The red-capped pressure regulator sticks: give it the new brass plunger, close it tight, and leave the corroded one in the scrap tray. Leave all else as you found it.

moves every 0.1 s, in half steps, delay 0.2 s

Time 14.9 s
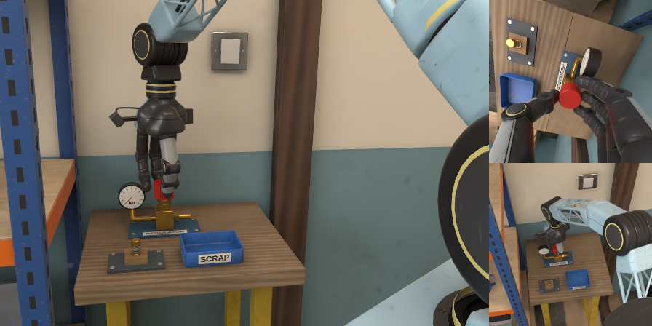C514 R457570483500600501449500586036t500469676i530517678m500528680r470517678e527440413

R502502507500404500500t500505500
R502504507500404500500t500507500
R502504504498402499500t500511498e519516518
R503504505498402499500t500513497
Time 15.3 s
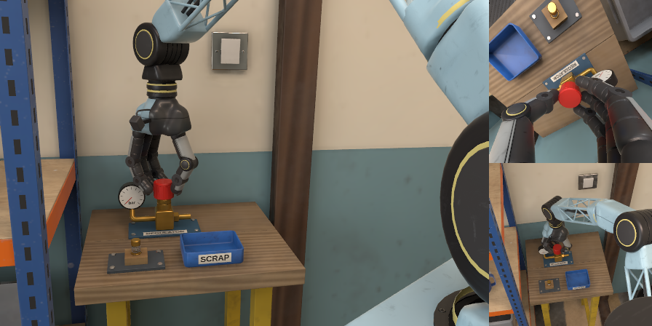C514 R457569483500600501405500533036t500468677i530517678m500528680r470517678e534442418

R501504506500402500500t500515495
R499504504499402502500
R499504504499402502500
R499504504500402500500e516520518
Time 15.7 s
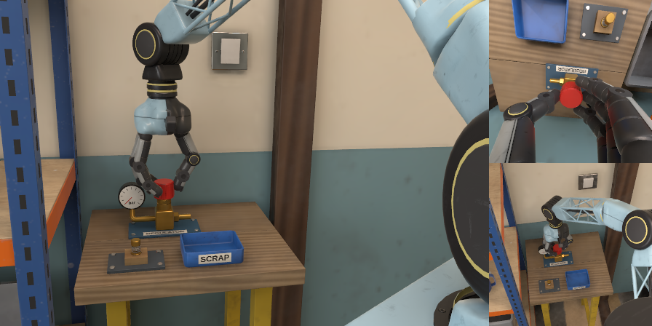C514 R458569483500600500407500463036t500471677i530517678m500530680r470517678e541446423

R497504503500404500500
R497504503500406500500
R497504500500406500500
R497504500500406500500e510522513
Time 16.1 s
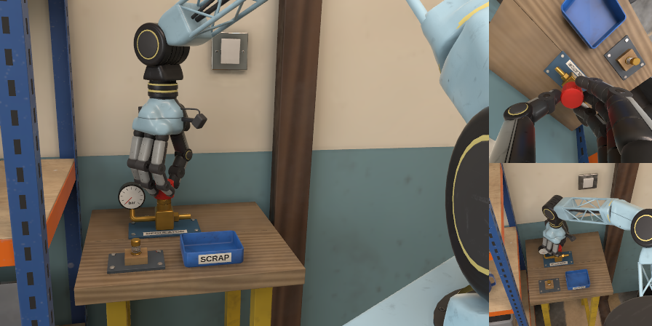C514 R458569484500600500460500408036t500472676i530517678m500531680r470517678e550453429

R498502499500406500500
R500502500500406500500
R500502500500406500500
R500502500500408500500e507522513
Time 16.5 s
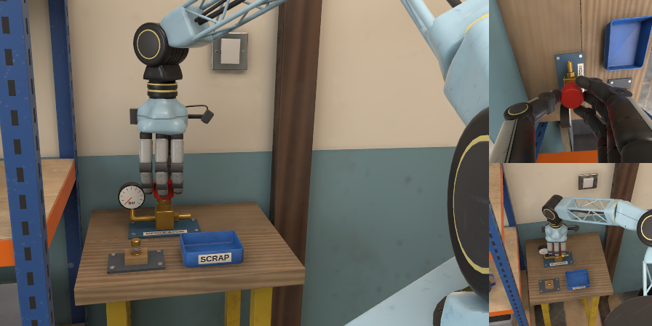C514 R457569484500600500518500402036t500472676i530517678m500531680r470517678e554458432

R501502498500410500500
R503502500500436500500
R503502500500470500500
hold
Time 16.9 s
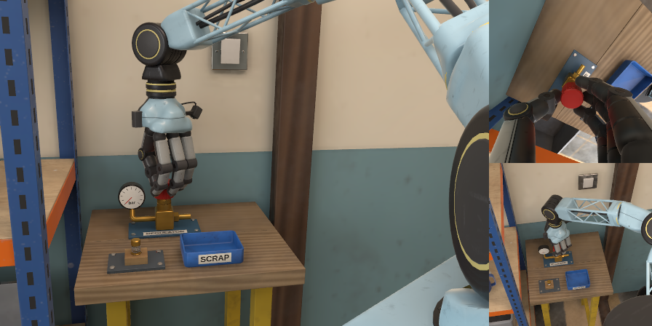C514 R457569483500600500574500432036t500472676i530517678m500531680r470517678e558464436

hold
R503500500t500499500m500489498
R504498501m500495499
R503490503t500501500m500501500
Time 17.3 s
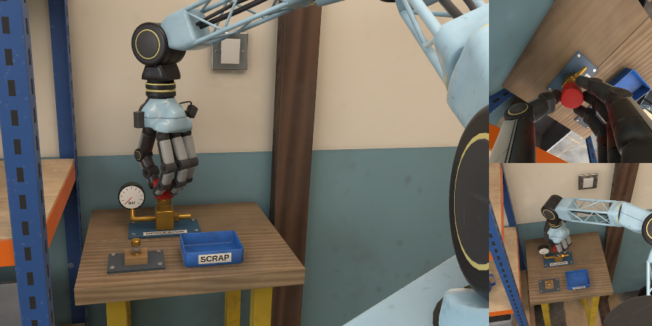C514 R457569483500600500578500438036t500472676i530517678m500531680r470517678e558465436

R502482501502506501500t500502499i500501500r500501500
R502476501500530500500t500501499m500502500
R502478501500558500500i500502500m500501500r500502500e475466480
R500484503500580500500t500499500i500503500m500502500r500503500e469462478
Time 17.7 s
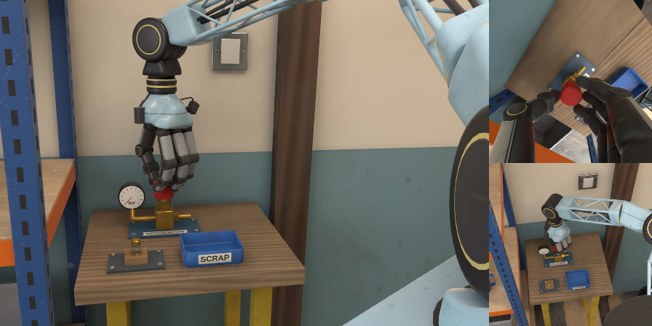C514 R458566483500600500573500431039t500470676i530517678m500532680r470518678e559462435

R502490501500590500500t500495500i500509500m500503499r500509500e466460475
R502492501500594500500t500492500i500514500m500505498r500514500
R500498500500596500500t500489500i500515500m500507498r500515500
R500502503500596500500t500491500i500512500m500506499r500512500
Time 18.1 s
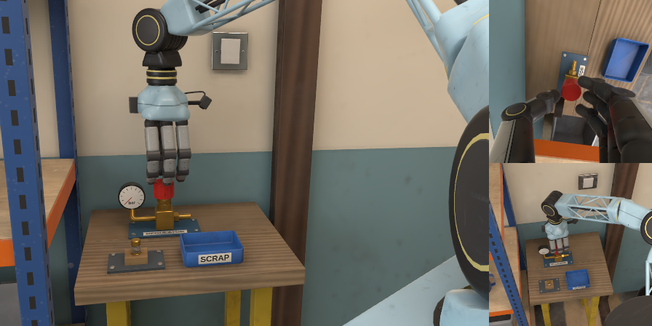C514 R458563483500600500520500402046t500466676i530526678m500535679r470526678e555455431

R500502503500594500500t500495500m500503500
R502502501500594500500t500499500m500499500e460470476
R502502501500594500500
R502504501500594500500m500498500
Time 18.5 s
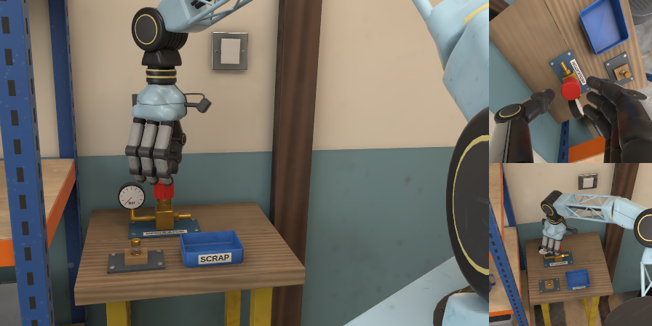C514 R457563483500600500461500408058t500459676i530537678m500540678r470537678e550450427

R500502503500594500500
R499502502500594500500
R503502503500596500500
R502502501500598500500e457474471
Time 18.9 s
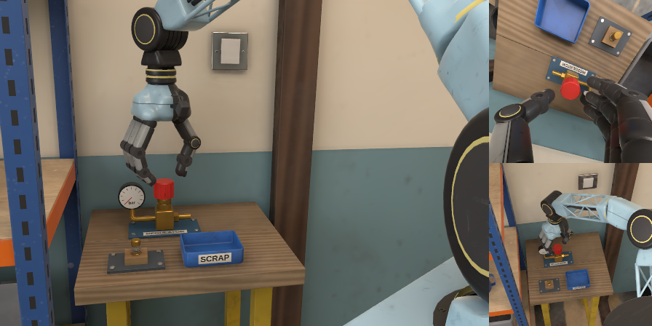C514 R457563483500600500411500454056t500459676i530538678m500539678r470538678e545446423

R502502501500598500500
R502502501500596500500
R500502503500596500500
R500502500500598500500
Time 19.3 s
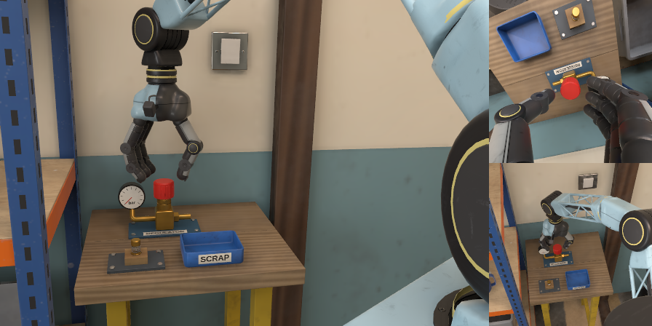C514 R457563483500600500402500522056t500459676i530538678m500538678r470538678e538441418

R502502501500598500500
R502504501500598500500e457482471
R500502503500598500500
R500502503500598500500
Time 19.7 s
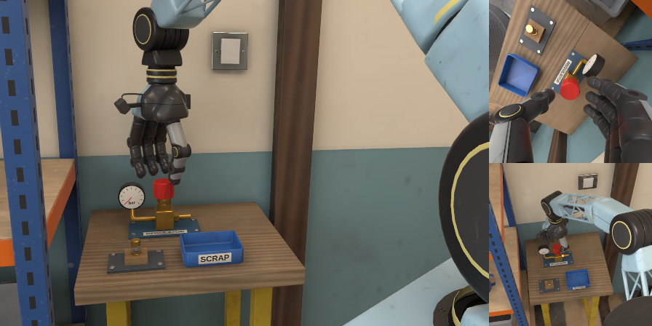C514 R457563483500600500440500580056t500459676i530538678m500538678r470538678e531438413

R502502501500598500500
R502504501501598498500
R503504503501598498500
R499502502500596500500e458490469
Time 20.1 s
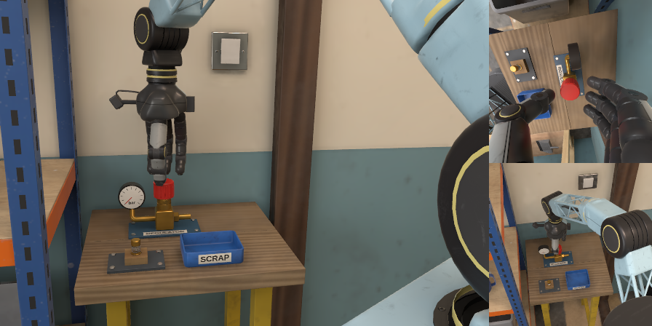C514 R458563483500600500516500599056t500459676i530538678m500538678r470538678e523436408

R502502501500596500500
R503502503500598500500
R499502502500598500500
R499502502500598500500
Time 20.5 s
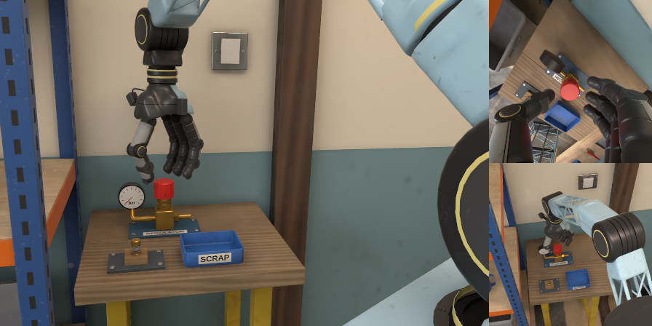C514 R458563483500600500570500572056t500459676i530538678m500538678r470538678e518435405

R502504501500598500500
R502504501500598500500e457498468
R502504501500596497500
R503506503498596499500
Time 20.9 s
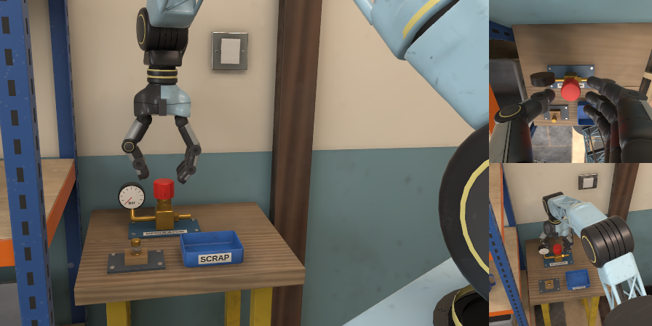C514 R457563483499600500600501500056t500459676i530538678m500538678r470538678e509435399

R500510503500594500500
R500516503500586500500
R500526503501564498500
R502532501501542498500
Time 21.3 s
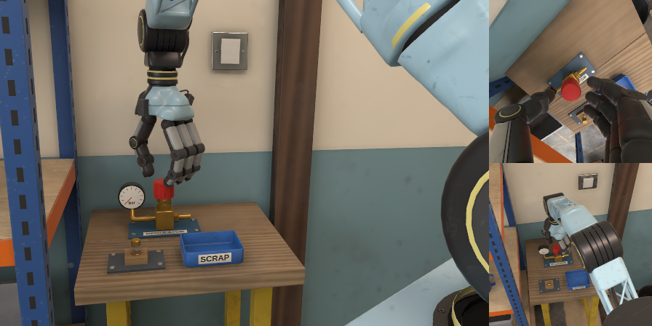C514 R457564483499600500583501444056t500459676i530538678m500538678r470538678e504436397

R502528501500520500500
R502520501
R503512503
R502506501
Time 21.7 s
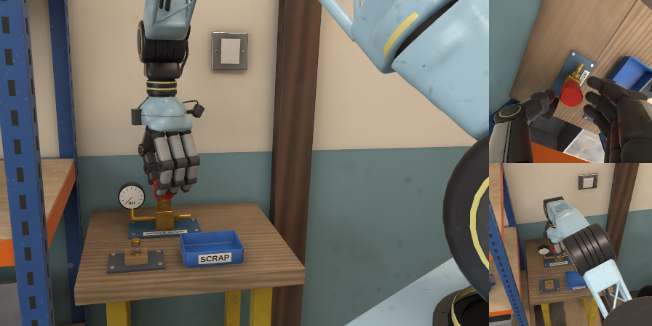C514 R457569483500600500565500424056t500459676i530538678m500538678r470538678e499439396

hold
hold
Rt500512500i500489500m500489500r500489500
Ri500491501r500491501
Ri500491501m500489500r500491501
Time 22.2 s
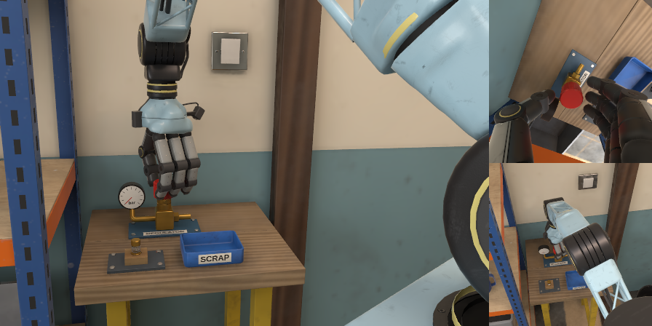C514 R457570483500600500565501424051t500461676i530535678m500536678r470536679e499439396

Ri500490500m500489500r500490500
Rt500503500i500489499m500489499r500489499
Rt500505499i500490499m500488498r500490499
Rt500507499
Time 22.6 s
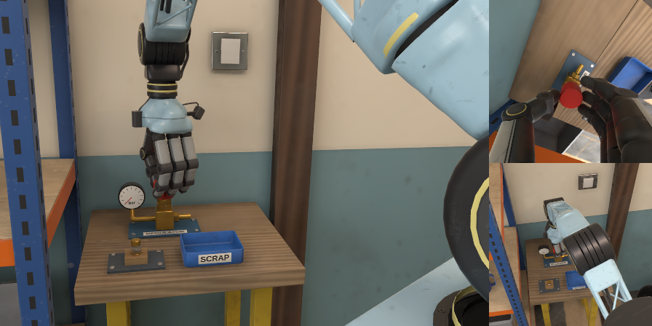C514 R457569483500600500565500424037t500469676i530524679m500530680r470524679e499439396

Rt500508499
Rt500510498
Rt500510497
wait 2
R502504501500460500500e507492498
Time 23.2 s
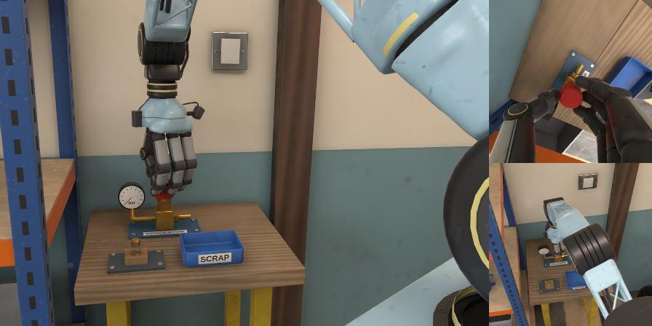C514 R457569483500600500565500424036t500471676i530516678m500530680r470517678e499439396

R502504501500420500500
R502504501500398500500
R502504501500398500500
R502504501499398502500
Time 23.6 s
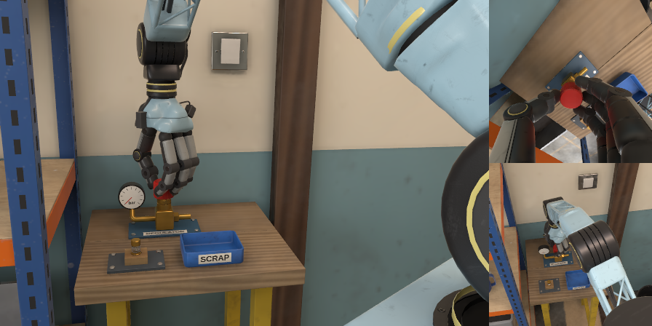C514 R457569483500600500588500452036t500471676i530516678m500530680r470517678e502438398

R503504503499398502500e531492512
R502504504499398502500
R502504504499398502500
R502504504499398502500
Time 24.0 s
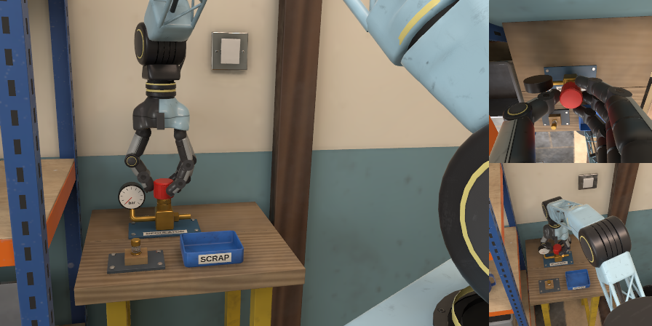C514 R457569483501600500597499524036t500471676i530516678m500530680r470517678e509437403

R502504504500398503500t500501499
R502504504500398503500
R502504504499398502500t500503499e527500514
R500504503499398502500t500507498
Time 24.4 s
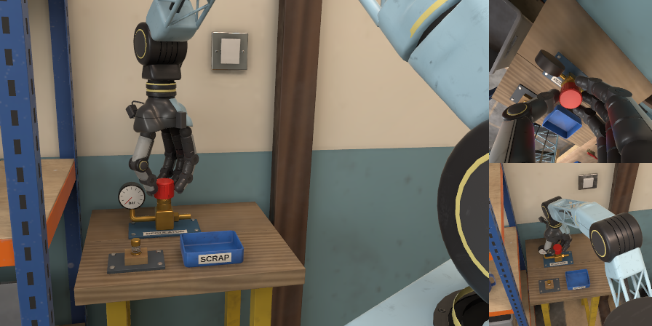C514 R457569483500600500556500583036t500469676i530516678m500528680r470516678e517438407

R500504503500400500500t500510497
R502504501500402500500t500513496
R500504503500402500500e524508514
R500504503499402502500
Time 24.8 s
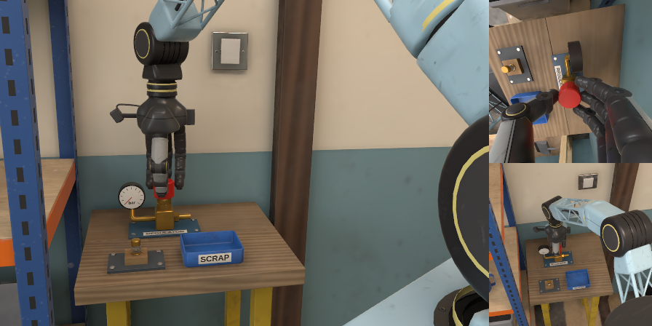C514 R457569483500600501487499599036t500468676i530516678m500527680r470516678e524439412

R502504504497402500500
R502504504498402499500t500504500
R502504504500402500500t500506500
R500504503499404502500t500509500
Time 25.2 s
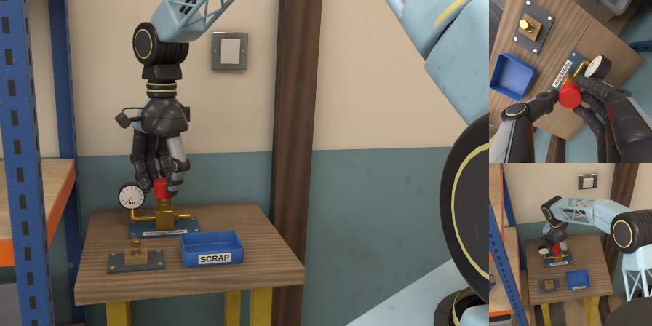C514 R457569483500600500426500567036t500469676i530516678m500528680r470516678e532441417

R502504504497404500500t500512499e521516519
R502504504498402499500t500515497
R502506504500402500500t500516495
R500506503499402502500
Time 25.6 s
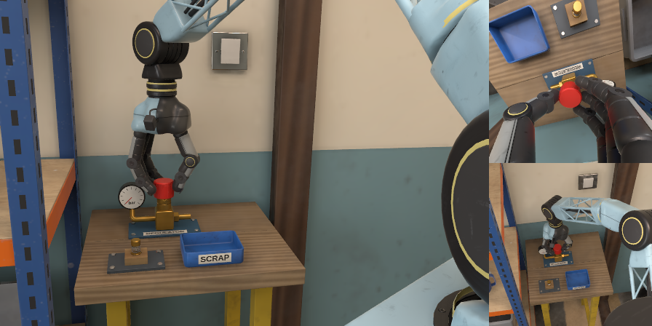C514 R457569483500600500400500503036t500470678i530516678m500528680r470516678e539445421

R497506503499402502500e519522518
R497504503500404500500
R499504502500404500500
R497504500500406500500
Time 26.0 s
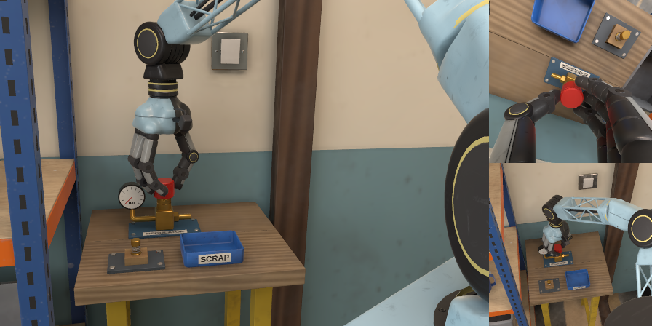C514 R458569483500600500427500431035t500472677i530516678m500531680r470516678e548451427

R499504502500406500500e510522516
R497504500500406500500
R500504500500406500500
R500504500500406500500
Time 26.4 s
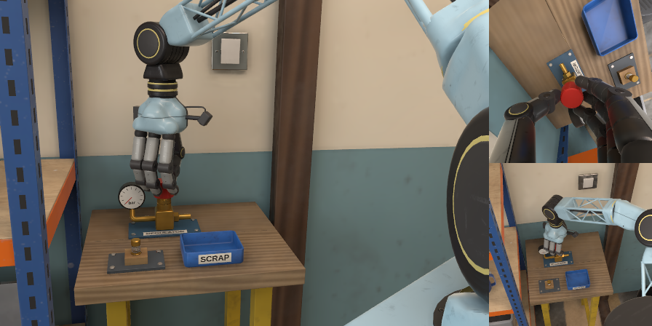C514 R458569484500600500487500401035t500472677i530516678m500531680r470516678e553457431

R500504500500408500500e506524515
R500502500500408500500
R502502501500410500500
R502502501500424500500
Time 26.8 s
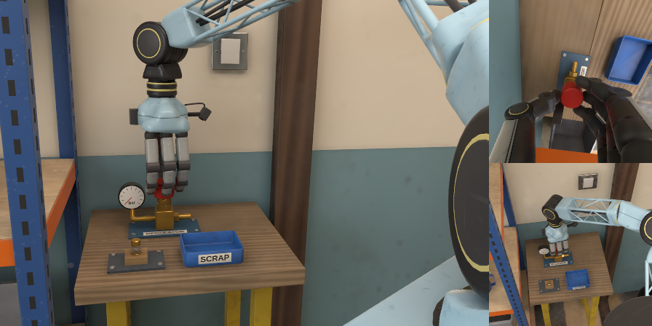C514 R457569483500600500544500410035t500472677i530516678m500531680r470516678e557461434

R503502500500456500500e495508503
hold
hold
hold
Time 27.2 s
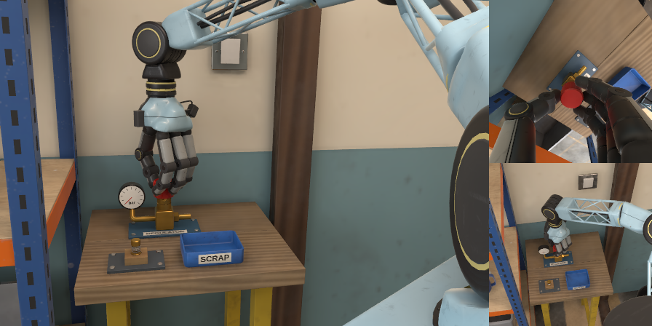C514 R457569483500600500578500438035t500472677i530516678m500531680r470516678e560466437

Rt500499500m500492499
R503498503t500499500m500499500
R503490503i500501500m500501500r500501500
R502482501500506500500
R502478501500530500500t500501500i500502500m500501500r500502500
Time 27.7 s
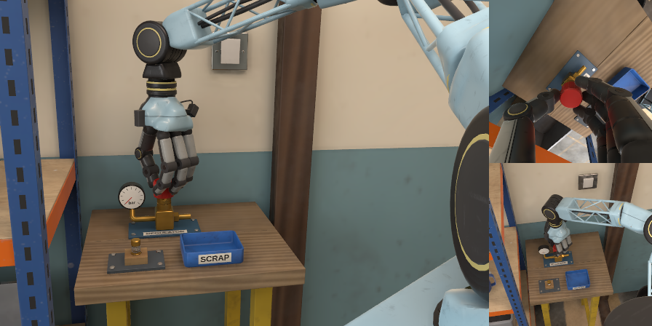C514 R457568483500600500578500437038t500470677i530516678m500531681r470517678e560466437

R502478501500558500500t500500499i500502500m500501500r500502500
R502484501500580500500t500497499i500505500m500504499r500505500e469458478
R499488502500590500500t500494500i500510500m500505499r500510500e466460475
R500494503500594500500t500491500i500515500m500506499r500515500e463460476
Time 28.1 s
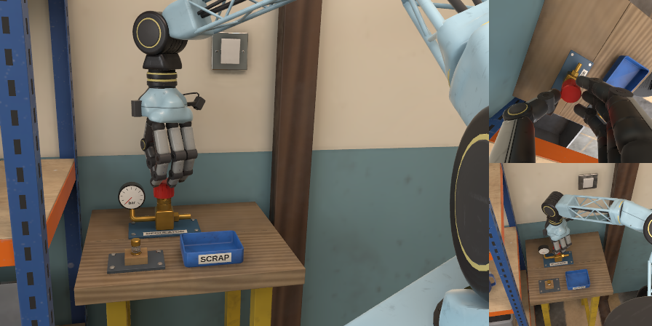C514 R457564483500600500558500418039t500470677i530518678m500533680r470519678e559462434

R502498504500594500500t500490500i500515500m500507499r500515500
R502500501500594500500i500511500m500505499r500511500
R502504501500594500500t500497500m500501499
R500502503500594500500t500500499m500499499e457468473
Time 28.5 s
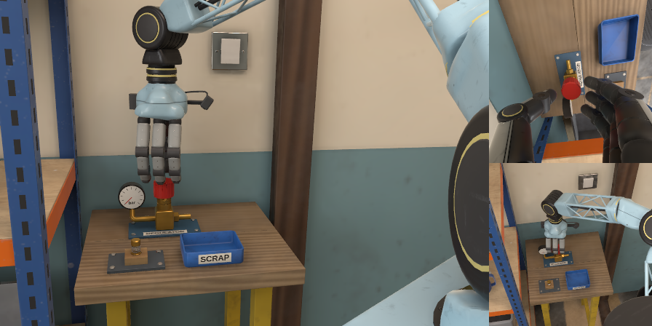C514 R457562483500600500485500401058t500460676i530536678m500541679r470536678e553453429

R502502501500594500500m500497500
R503502503500594500500m500498500
R500502500500594500500
R500502503500596500500e456472475
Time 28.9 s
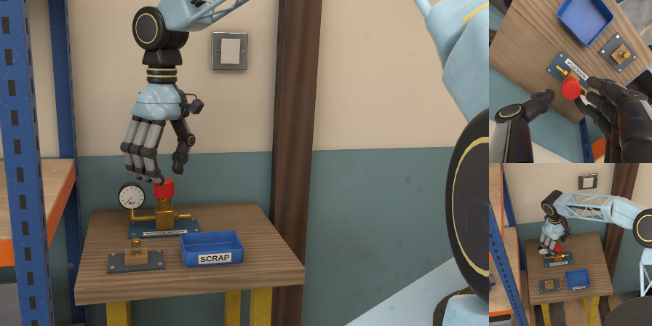C514 R457562483500600500432500426056t500460676i530538678m500539678r470538678e549449426

R500502503500596500500
R503502503500596500500
R502502501500598500500
R500504500500598500500
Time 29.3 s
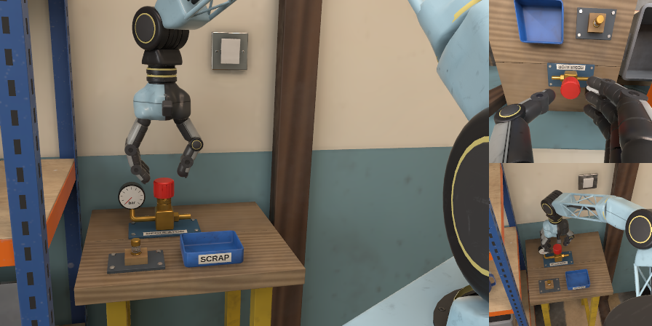C514 R457562483500600500401500486056t500460676i530538678m500538678r470538678e543444422

R502502501500598500500e454478471
R502502501500598500500
R500502503500598500500
R499502502500598500500
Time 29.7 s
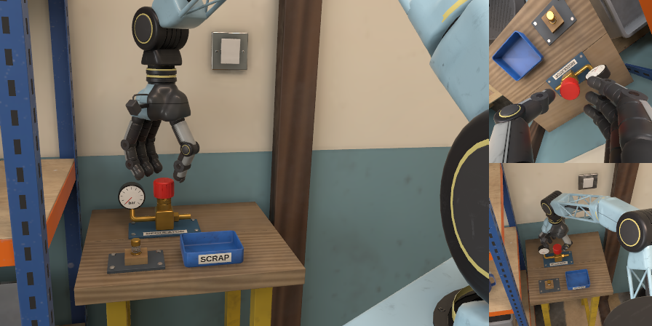C514 R457562483500600500421500562056t500460676i530538678m500538678r470538678e535439416

R502504501500598500500
R503502503500596500500
R502502501500596500500e458486469
R500502503500598500500
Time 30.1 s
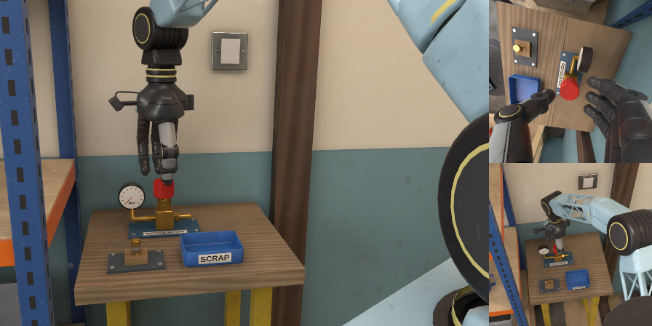C514 R457562483500600500480500598056t500460676i530538678m500538678r470538678e527437411

R502504501500598500500
R502502501500598500500
R500502500500598500500
R500502503500598500500
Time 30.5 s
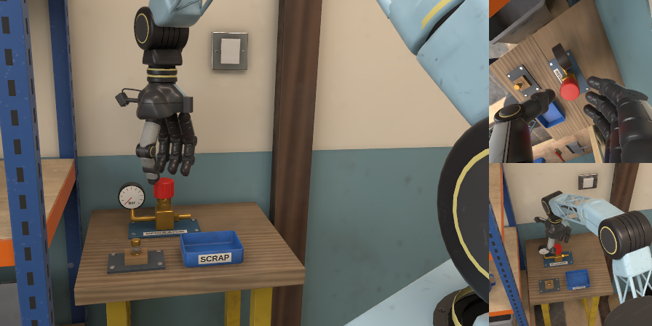C514 R457562483500600500541500591056t500460676i530538678m500538678r470538678e523436408

R500504503501598498500e457492471
R502504501501598498500
R503504503500596500500
R502502501500596500500
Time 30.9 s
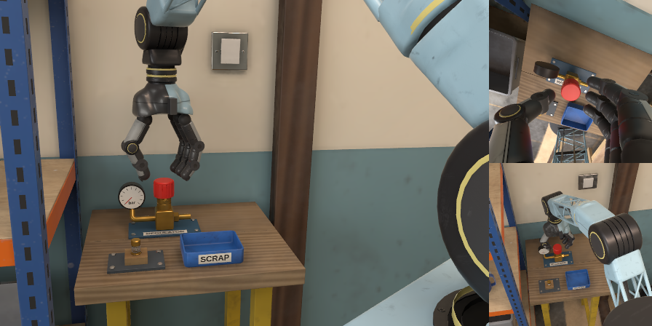C514 R457562483500600500590500543056t500460676i530538678m500538678r470538678e516435403

R500502503498598499500
R502504501498598499500
R502512501500594500500
R502518501501584498500
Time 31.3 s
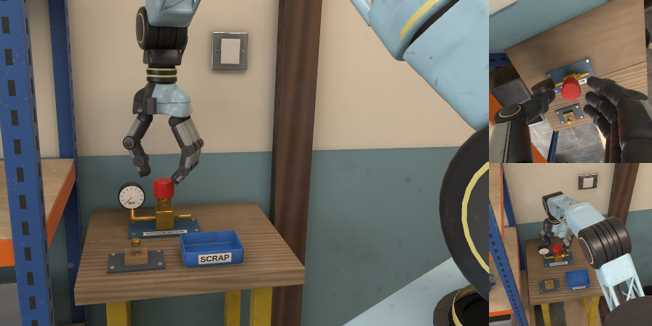C514 R457562483500600500596500474056t500460676i530538678m500538678r470538678e509435399

R500526503501564498500
R500530503500542500500
R502528501500520500500
R503522503500506500500e488502493
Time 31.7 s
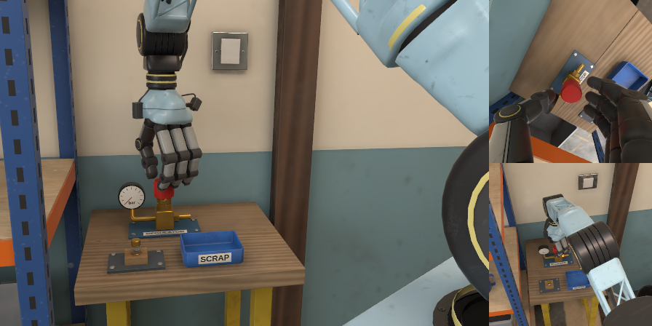C514 R457566483500600500569500428056t500460676i530538678m500538678r470538678e502436396

hold
hold
hold
hold
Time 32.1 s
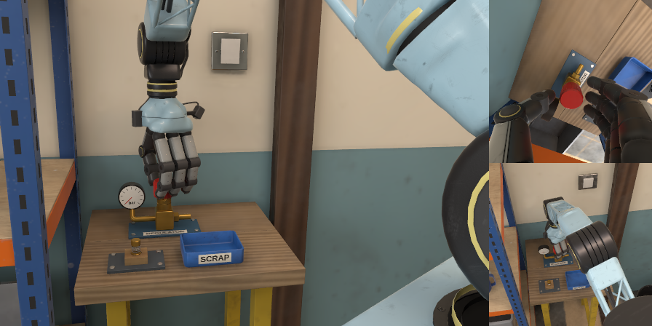C514 R457569483500600500565500424056t500460676i530538678m500538678r470538678e501438398

Rt500512500i500489500m500489500r500489500
Ri500491501r500491501
Ri500491501m500489500r500491501
Ri500490500m500489499r500490500
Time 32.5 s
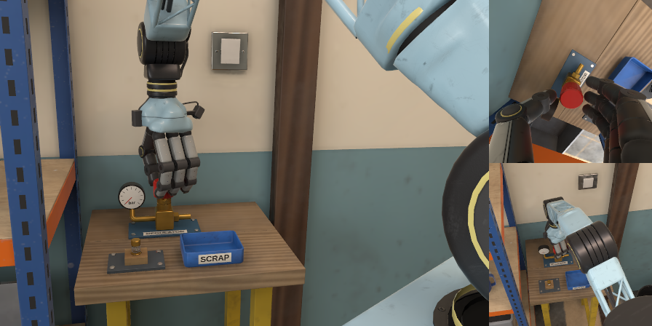C514 R457569483500600500565500424041t500467676i530531679m500532679r470531679e501438398

Rt500504500i500489499m500488499r500489499
Rt500506500i500490499r500490499
Rt500508499
Rt500510499
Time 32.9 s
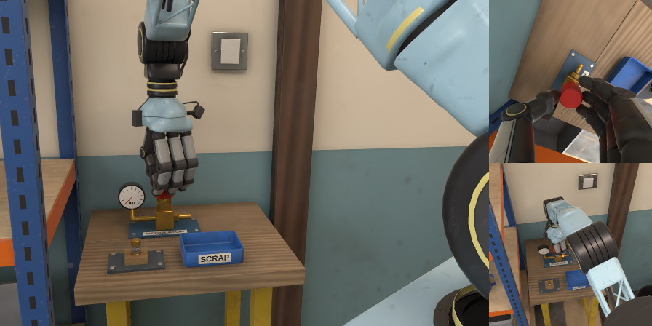C514 R458569483500600500565500424037t500469676i530519678m500530680r470520679e501438397

Rt500511498
Rt500512497
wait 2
R502506501500460500500
R502506501500418500500
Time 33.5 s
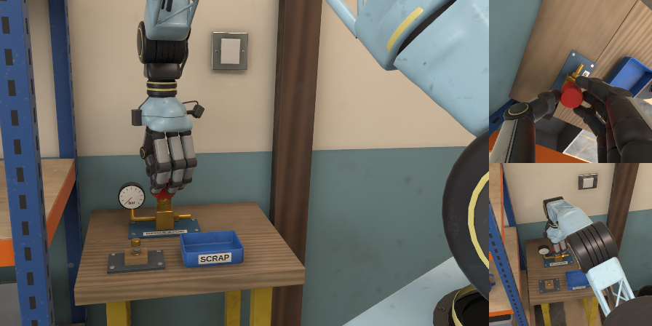C514 R457569483500600500565500424037t500471677i530517678m500531680r470517678e501438398

R502506501500398500500
R502506501500398500500
R504506501499396502500e530492511
R503506503499396502500
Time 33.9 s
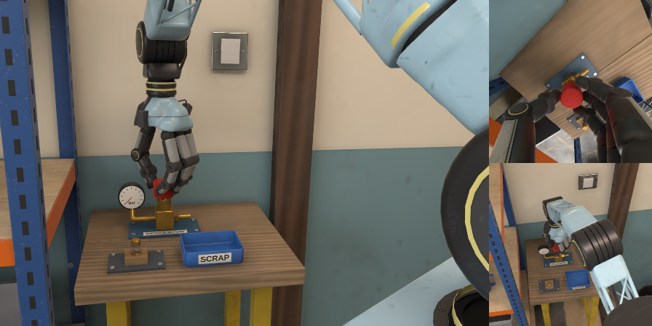C514 R457569483500600500592500460037t500471677i530517678m500531680r470517678e505437400

R505506504499396502500
R503506503500396500500t500500499
R505506504500396500500t500500498e531498512
R505504504499396502500t500500497
